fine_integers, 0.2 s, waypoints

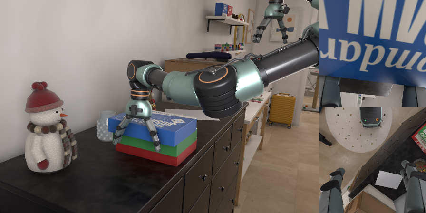R 624 6 438, 0 0 -100, 0 100 0, 126, tips 0 -75 146, 12 74 147, -12 74 147. L 418 644 92, -6 6 -100, -64 -77 -1, 126, tips 0 75 145, 12 -74 147, -12 -74 147. Camera -405 834 430, 92 -30 -24, -30 -95 4
62448,640,43847,-2,-31396,32,12610,0,-7487,14559,1152,7361,14675,-1152,7361,14675,41772,64351,9163,-29202,10512,1224,12610,0,7511,14546,1152,-7400,14657,-1152,-7405,14655

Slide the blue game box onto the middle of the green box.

62518,697,43808,-2,-31400,19,12610,0,-7487,14559,1151,7360,14675,-1152,7360,14675,43068,63421,9163,-29383,10578,590,12610,0,7515,14544,1152,-7410,14652,-1151,-7410,14652
